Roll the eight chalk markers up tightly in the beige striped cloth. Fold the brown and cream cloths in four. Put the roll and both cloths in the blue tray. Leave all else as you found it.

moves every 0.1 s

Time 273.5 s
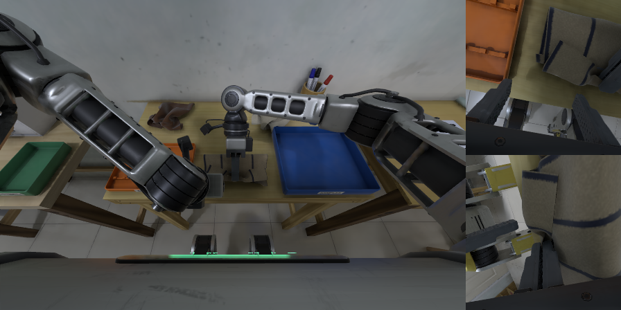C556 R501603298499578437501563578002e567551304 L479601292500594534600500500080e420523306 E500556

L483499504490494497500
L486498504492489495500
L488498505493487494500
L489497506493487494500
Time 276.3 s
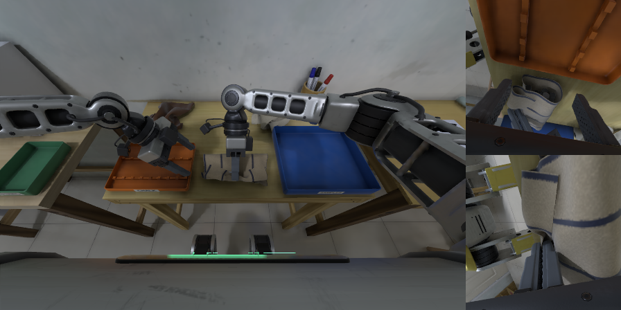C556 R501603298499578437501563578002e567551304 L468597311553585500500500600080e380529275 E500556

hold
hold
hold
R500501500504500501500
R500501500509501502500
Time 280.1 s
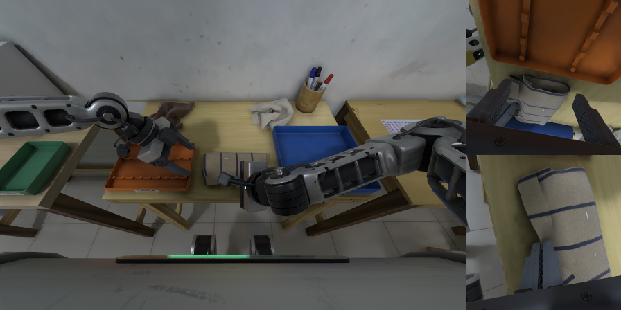C556 R501606299463580547501450586002e591556293 L468597311553585500500500600080e380528274 E500556

hold
hold
R500499500495500500500
R500499500490500500500
R500499500488500500500
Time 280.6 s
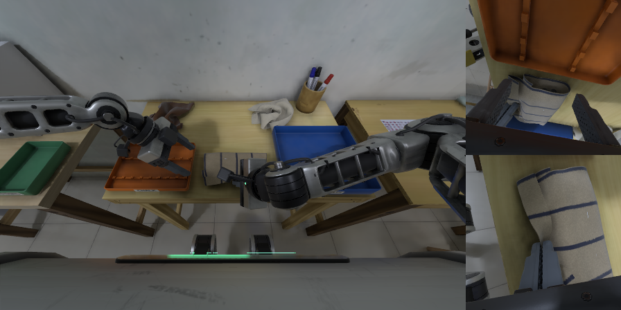C556 R501606299463583541501456590002e591554294 L468597311553585500500500600080e380528274 E500556

R500499499488500500500
R500499500488500499500
R500499500488500499500e501487505
R500499500489500500500
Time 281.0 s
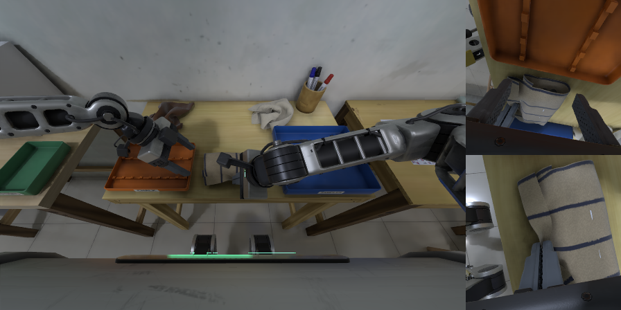C556 R501606299464590526500473596002e592549295 L468597311553585500500500600080e380528274 E500556

R500498499489500500500
R500498499488500500500
R500499500488500499500
R500499500489500499500
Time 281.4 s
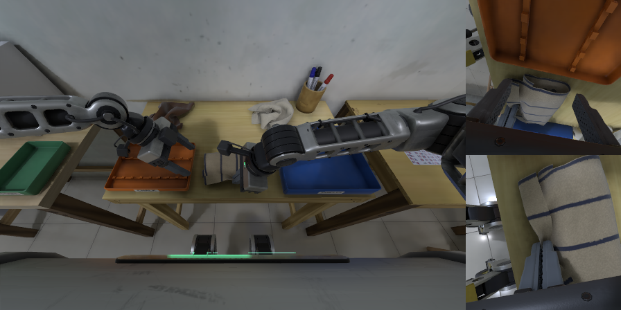C556 R501605299464593510501489599002e593546296 L468597311553585500500500600080e380528274 E500556

R499498499489500500500
R500499499489500500500
R500499500489500500500
R500499500489500500500
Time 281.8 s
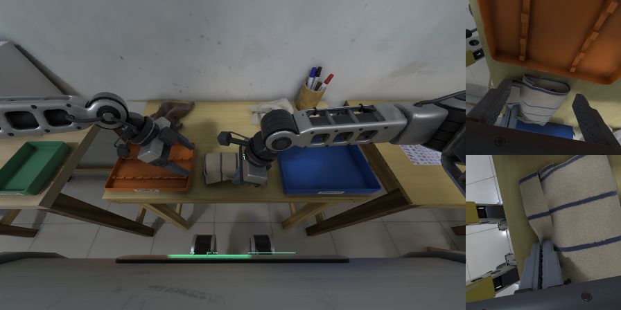C556 R501605299464593495501506600002e592545297 L468597311553585500500500600080e380528274 E500556

R500499500489500499500
R500499499489500499500
R500499499490500500500
R500499499490500500500
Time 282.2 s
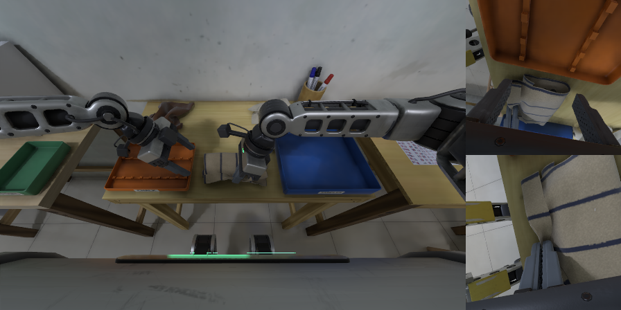C556 R501604298465592480501522598002e591545297 L468597311553585500500500600080e380528274 E500556

R500499500489500499500
R500499500488500500500
R500499500488500500500
R500499500489500500500
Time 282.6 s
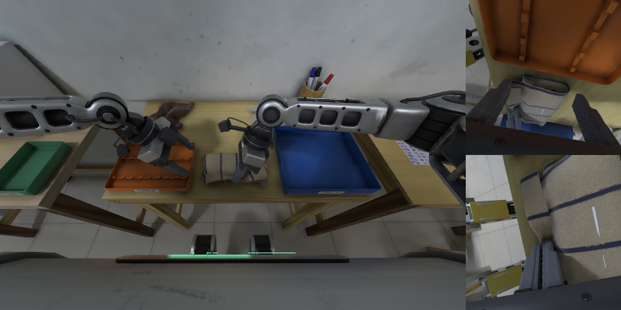C556 R501604298465587465501538593002e589547298 L468597311553585500500500600080e380528274 E500556

R500499500489500500500
R500499499488500500500
R500499499488500500500
R500499500488500500500
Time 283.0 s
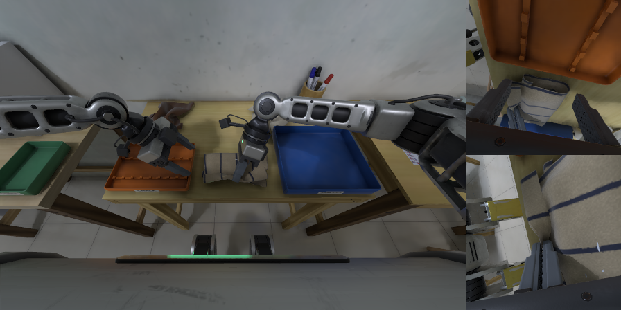C556 R501603298465581452501551586002e586550298 L468597311553585500500500600080e380528274 E500556

R500499500489500500500
R500499500493500500500
hold
hold
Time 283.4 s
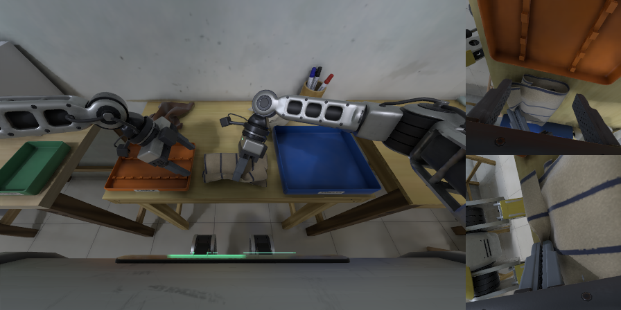C556 R501602298465574442501562579002e584551298 L468597311553585500500500600080e380528274 E500556

hold
hold
L505502502493500501511
L510504504486501502500
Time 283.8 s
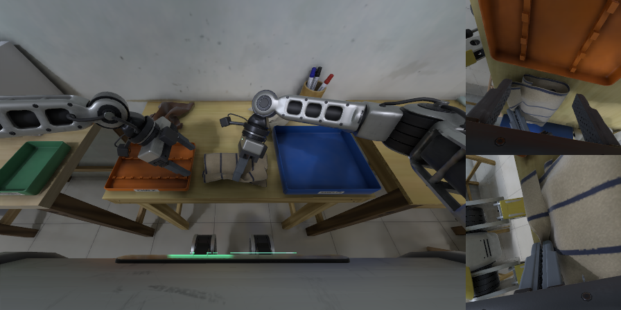C556 R501602298465574442501562579002e584551299 L469597311553585497500504600088e382529276 E500556

L513504505483501503500
L513503504482500503500
L513503503483500502500
L514503502484501502500
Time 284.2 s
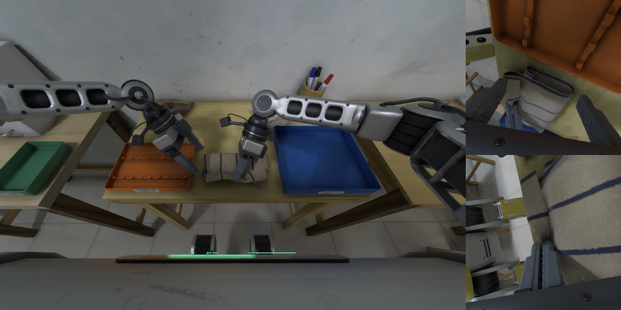C556 R501603298465574442501562579002e584551299 L474599313550583474500529596091e391531287 E500556

L515503500489501502500
L517502500
L518502500498500501500
L519502500
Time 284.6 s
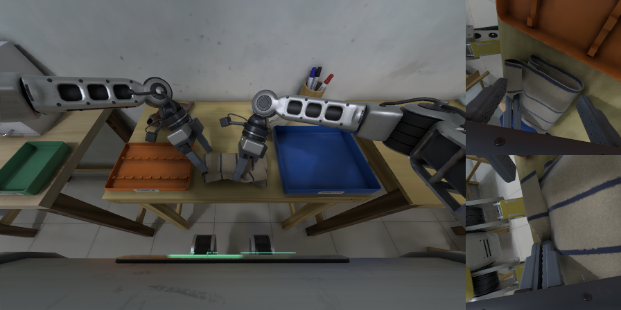C556 R501603298465574442501562579002e584551299 L481600313547581465500540592091e398532294 E500556

L518502500498500501500
L516501500
L513501500499501501500
L510501500499501501500
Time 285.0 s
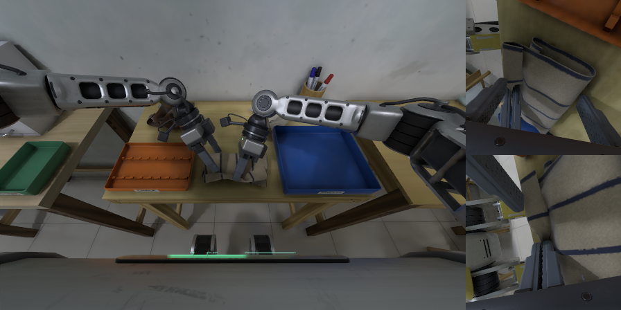C556 R501603298465574442501562579002e584551298 L488600313547581463500541591091e404533298 E500556

L506501499499500501500
L502501498
L501501496
L501500495
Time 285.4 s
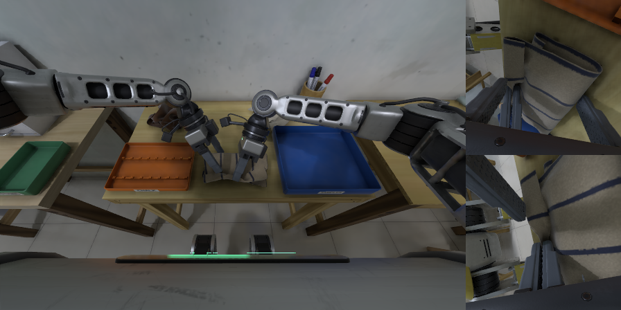C556 R501603298465574442501562579002e584551298 L490601312545581462500542591091e406533299 E500556

L500500496
hold
hold
hold
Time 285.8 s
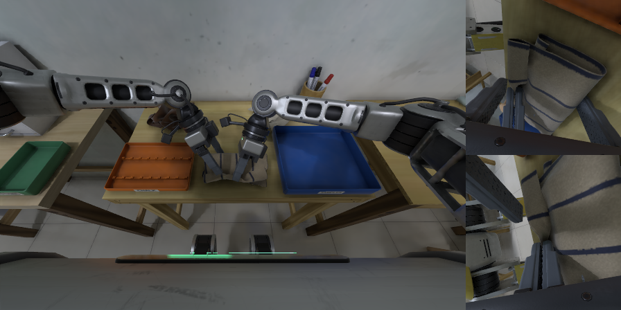C556 R501603298465574442501562579002e584551298 L490601311545581462500542591091e405533298 E500556

hold
hold
hold
hold
L500500501500500500497
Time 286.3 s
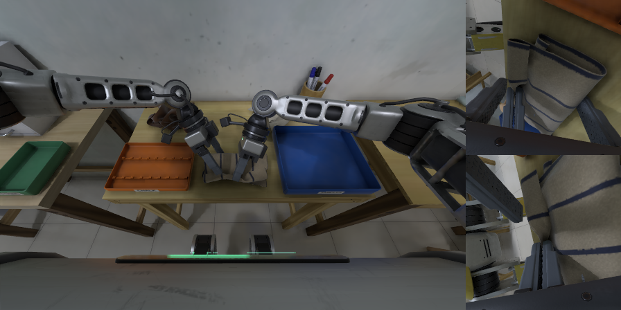C556 R501603298465574442501562579002e584551298 L490601311545581462500542591091e405533298 E500556

L500500502
L501500503500500500497
hold
L500500502500500500497
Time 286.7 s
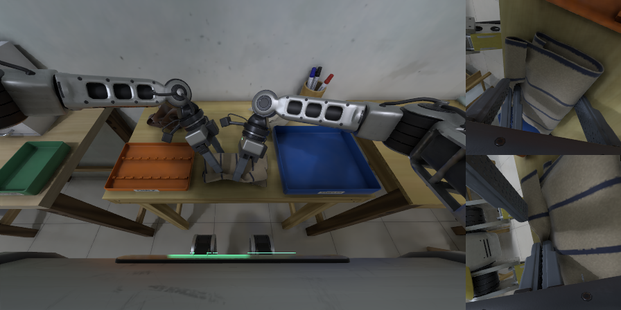C556 R501603298465574442501562579002e584551298 L490601312545581462500542591085e406533299 E500556

L500500502
L500500502500500500497
L500501502
L500501502500500500497
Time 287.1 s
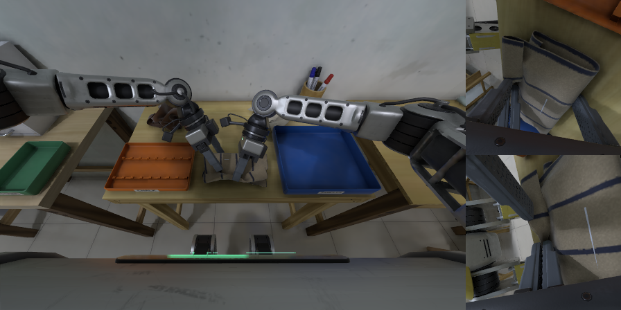C556 R501603298465574442501562579002e584551298 L490601313545581462500542591076e406534299 E500556

hold
L500500501500500500497
hold
L501501501500500500497
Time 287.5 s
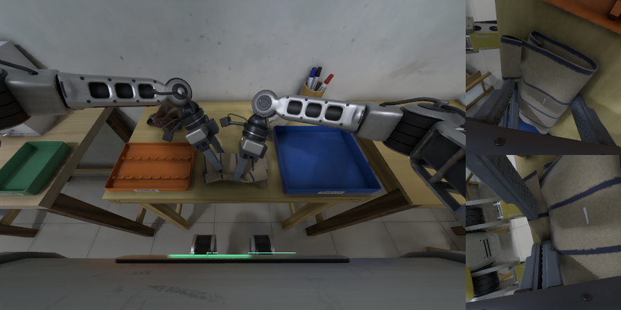C556 R501603298465574442501562579002e584551298 L490601313545581462500542591073e406534299 E500556

hold
L500501501
hold
L500501501
